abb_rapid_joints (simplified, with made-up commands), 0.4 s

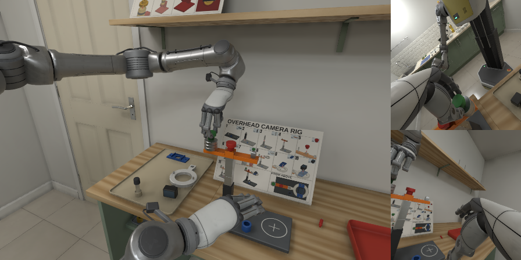R joints 32 17 -49 85 -28 -21 86, 710 78 223, 46 59 -66, 75 14 64, 104, tips 9 -10 133, 25 112 135, 6 113 135, -11 113 131. L joints 67 59 -52 72 120 -98 -88, 657 335 335, 0 -1 -100, 47 88 -1, 28, tips 15 -27 134, 27 -71 136, 7 -71 135, -11 -46 60. Torso joints 860. Base. Camera 640 -344 624, -5 92 -38, 100 5 -1
T_ROB_R: MoveAbsJ [31.9,16.9,-49.3,84.6,-27.5,-21.2,86.1], v10, fine, tool0;
T_ROB_R: g_MoveTo 103.7;
T_ROB_R: Set_thumb [8.8,-10.0,133.1];
T_ROB_R: Set_index [24.9,112.3,134.9];
T_ROB_R: Set_middle [6.5,112.8,135.3];
T_ROB_R: Set_ring [-11.4,113.2,131.3];
T_ROB_L: MoveAbsJ [67.4,58.6,-51.6,71.6,120.0,-98.5,-88.0], v10, fine, tool0;
T_ROB_L: g_MoveTo 27.9;
T_ROB_L: Set_thumb [14.7,-27.1,134.1];
T_ROB_L: Set_index [27.0,-71.0,136.2];
T_ROB_L: Set_middle [7.1,-71.4,135.3];
T_ROB_L: Set_ring [-11.2,-46.3,60.5];
Set_torso [859.8];
Set_base [0.0,0.0,0.0];

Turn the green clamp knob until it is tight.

T_ROB_R: MoveAbsJ [31.7,16.7,-49.0,84.2,-27.8,-20.7,86.2], v10, fine, tool0;
T_ROB_R: Set_thumb [8.8,-9.9,133.1];
T_ROB_R: Set_index [24.9,112.2,134.9];
T_ROB_R: Set_middle [6.5,112.7,135.4];
T_ROB_R: Set_ring [-11.4,113.0,131.4];
T_ROB_L: MoveAbsJ [61.4,71.1,-53.6,91.5,115.4,-67.2,-49.0], v200, fine, tool0;
T_ROB_L: g_MoveTo 33.7;
T_ROB_L: Set_thumb [14.2,-23.2,134.1];
T_ROB_L: Set_index [27.0,-76.0,135.7];
T_ROB_L: Set_middle [7.1,-75.9,135.4];
T_ROB_L: Set_ring [-11.2,-45.8,61.5];
Set_torso [862.3];
Set_base [0.1,0.0,0.0];
